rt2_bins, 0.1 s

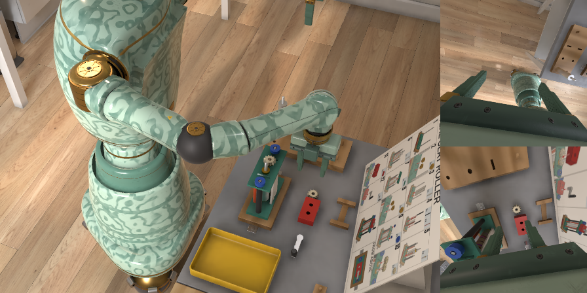R 620 -140 118, 1 -2 -100, 100 -1 1, 46. L 489 296 270, 0 0 -100, 0 -100 0, 110. Base. Camera 769 -1088 1280, -25 61 -75, 93 37 -2

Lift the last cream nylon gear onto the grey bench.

0 119 124 143 128 128 128 147 128 128 128 128 128 128 0 128 128 128
